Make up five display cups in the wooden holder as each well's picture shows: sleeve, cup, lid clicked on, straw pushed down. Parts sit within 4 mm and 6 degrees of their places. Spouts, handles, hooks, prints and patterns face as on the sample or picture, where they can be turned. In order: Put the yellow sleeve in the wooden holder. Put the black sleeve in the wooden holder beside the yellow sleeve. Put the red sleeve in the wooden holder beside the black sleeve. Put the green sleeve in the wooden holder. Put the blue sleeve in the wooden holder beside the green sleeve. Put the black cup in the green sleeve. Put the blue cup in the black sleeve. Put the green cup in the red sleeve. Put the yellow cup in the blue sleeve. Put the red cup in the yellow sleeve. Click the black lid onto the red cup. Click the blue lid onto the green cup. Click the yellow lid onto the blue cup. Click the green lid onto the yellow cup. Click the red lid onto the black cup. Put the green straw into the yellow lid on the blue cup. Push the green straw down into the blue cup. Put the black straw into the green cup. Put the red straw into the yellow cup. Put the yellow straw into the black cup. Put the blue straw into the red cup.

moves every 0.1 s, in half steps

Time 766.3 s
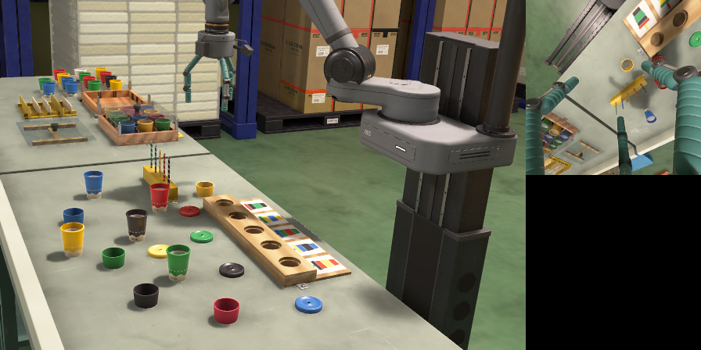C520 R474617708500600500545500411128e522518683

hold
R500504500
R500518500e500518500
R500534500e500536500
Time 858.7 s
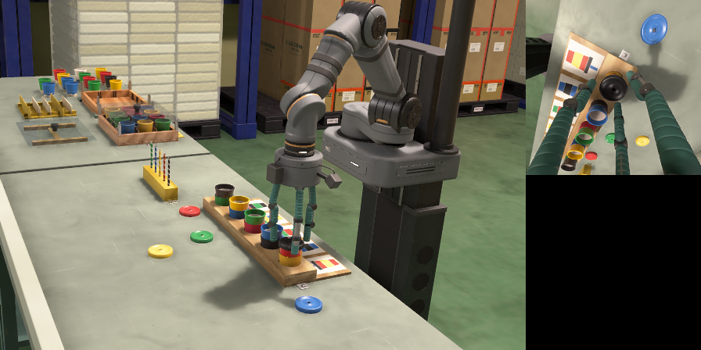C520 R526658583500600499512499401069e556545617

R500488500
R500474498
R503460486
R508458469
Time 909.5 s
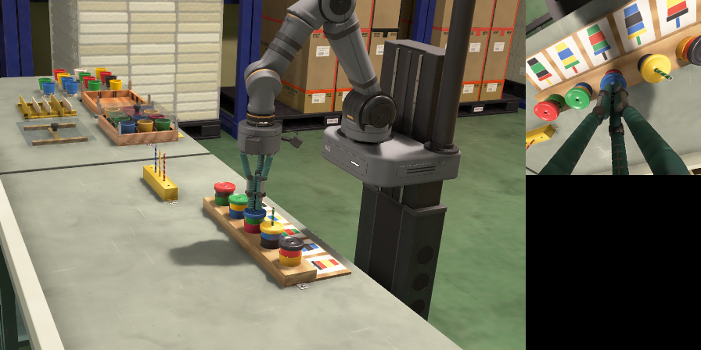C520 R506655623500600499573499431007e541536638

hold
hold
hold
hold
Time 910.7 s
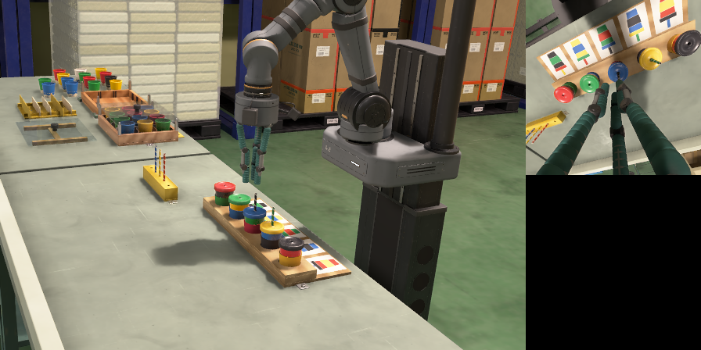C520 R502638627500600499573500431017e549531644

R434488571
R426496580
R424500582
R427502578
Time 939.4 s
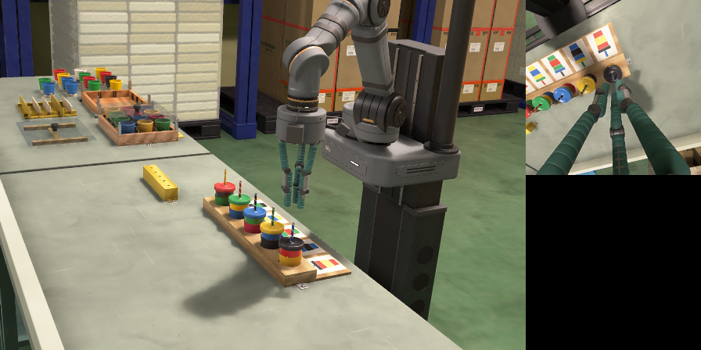C520 R527633583500600499573499431017e559535626

R500448500
R498466502
R500484500
hold
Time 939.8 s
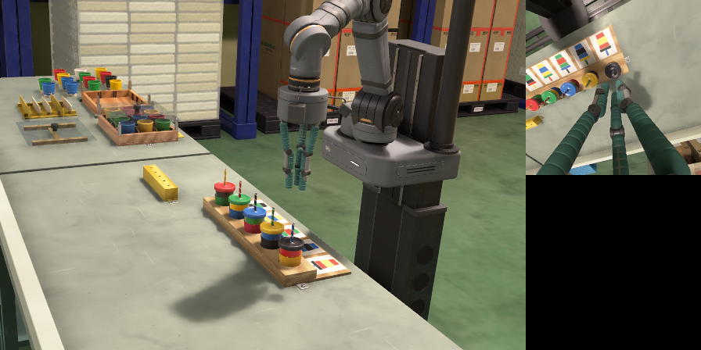C520 R527624583501600499573499431017e560533628

hold
hold
hold
hold
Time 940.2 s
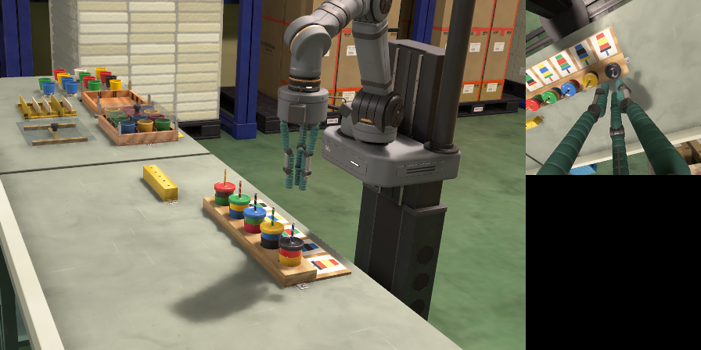C520 R527624583501600500573499431017e560533628

hold
hold
hold
hold
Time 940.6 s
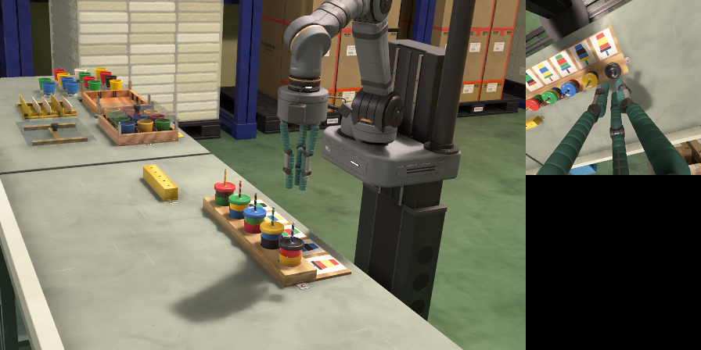C520 R527624583501600500573499431017e560533628

done
